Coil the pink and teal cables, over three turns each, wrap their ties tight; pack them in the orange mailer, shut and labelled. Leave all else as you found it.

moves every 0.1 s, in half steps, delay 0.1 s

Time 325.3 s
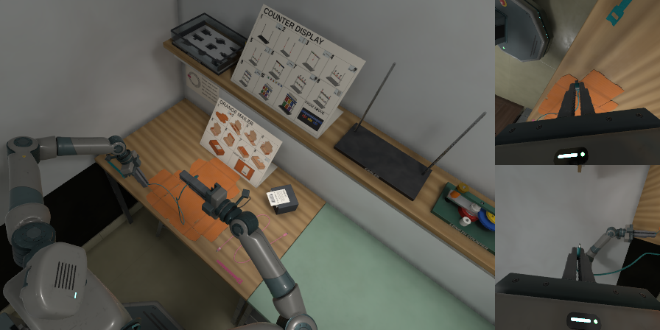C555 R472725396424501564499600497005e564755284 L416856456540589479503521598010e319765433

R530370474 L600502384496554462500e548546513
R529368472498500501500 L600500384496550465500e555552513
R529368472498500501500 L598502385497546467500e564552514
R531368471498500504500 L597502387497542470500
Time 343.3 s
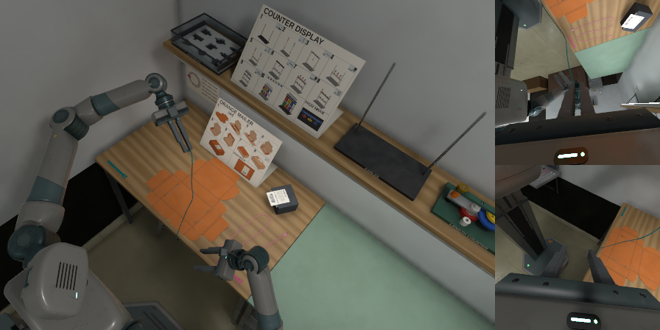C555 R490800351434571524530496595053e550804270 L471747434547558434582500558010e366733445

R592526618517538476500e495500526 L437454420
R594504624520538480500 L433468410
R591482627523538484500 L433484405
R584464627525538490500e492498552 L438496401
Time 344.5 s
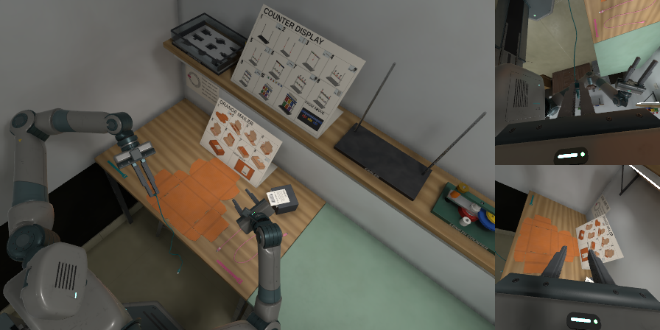C555 R525775408471548582576459551053e546803292 L448754387547558434582500558010e334735439

R465350530543502530500 L528616438e533538513
R457358513541496529500 L536616452e539538515
R466400501530494522500 L528582471
R480446498 L515542483
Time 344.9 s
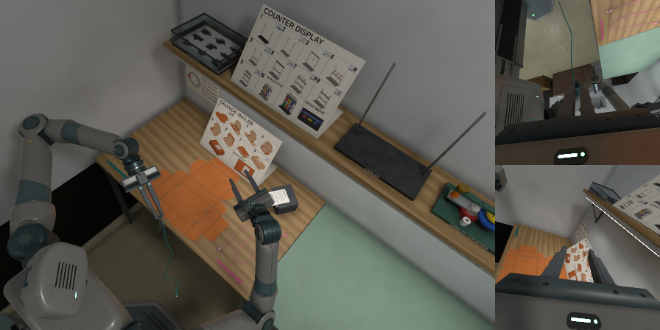C555 R519751414466522591583461540053e542804301 L452774376547558433582500557010e338742441

R492482496 L504510495
L499500496
hold
hold
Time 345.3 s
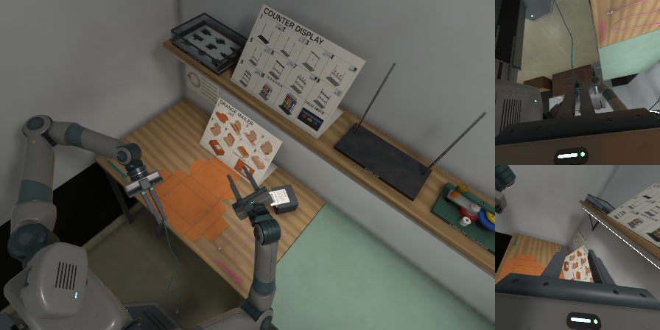C555 R518747414464517592584462540053e540805303 L453777375547558433582500558010e340743442

hold
hold
R496498495
hold
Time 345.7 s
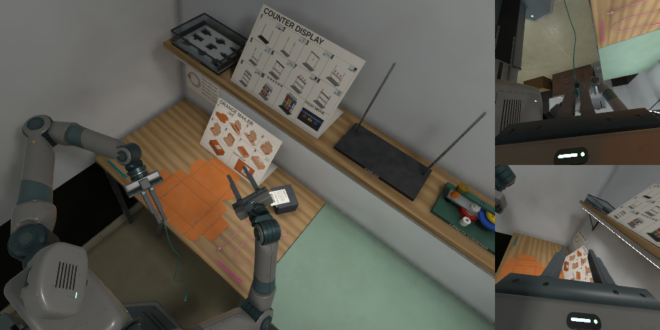C555 R518747414464517592584462540053e540805303 L453777376547558433582500558010e340744442

hold
hold
hold
R471454485511492511500 L514522492
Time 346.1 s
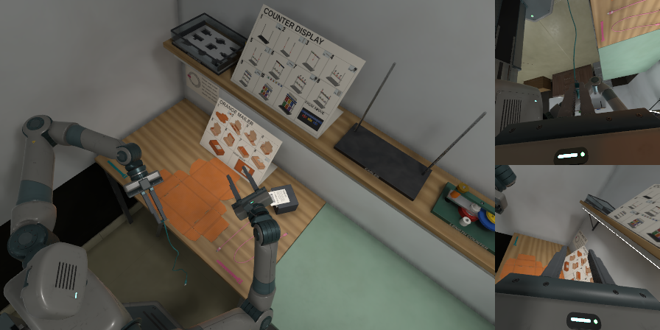C555 R517747414464517592584462540053e540805303 L453777376547558433582500558010e340743442

R441412470523482523500 L530546489
R412388449529472531500 L545564493
R403394434527464532500 L554564501
R396414416522456528500 L564558514e565526512
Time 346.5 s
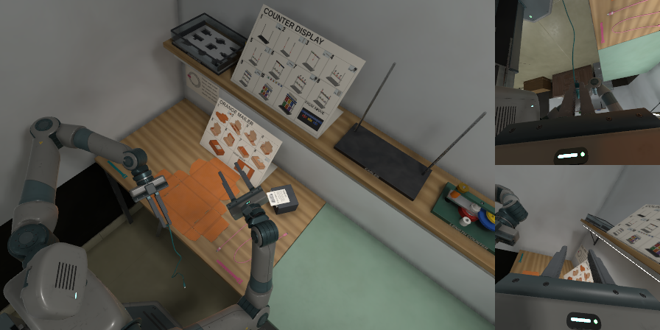C555 R507734409453501588583468545053e538806306 L458785375547558433582500557010e344747443

R391436402517450525500 L571552523
R391462390511446517500e467526513 L577540537
R393486383504444512500e469526506 L577530547
R398514379498442504500e475524497 L575516558
